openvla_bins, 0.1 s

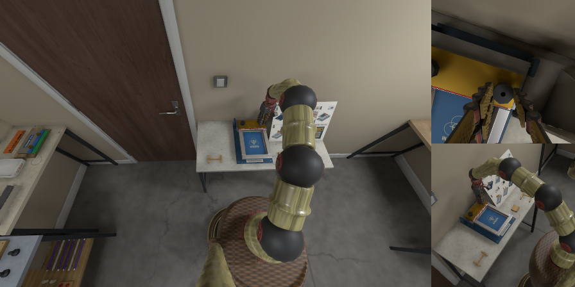R 343 -165 1140, 1 49 87, 92 -34 18, 34. Base. Camera 1895, 0 -49 -87

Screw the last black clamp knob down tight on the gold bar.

127 128 128 128 148 164 47 128 128 128
